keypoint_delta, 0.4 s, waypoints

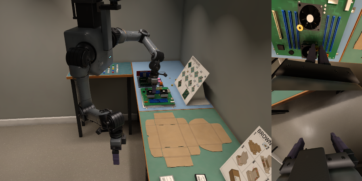R -101 798 881, 0 100 0, -4 0 -100, 94. L 134 811 1616, 0 100 0, -2 0 -100, 14. Base. Camera 897, -1 45 90, 100 1 0

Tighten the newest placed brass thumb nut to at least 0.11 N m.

R499500499502500501500501501 L500500500478500516523500483 B500500500
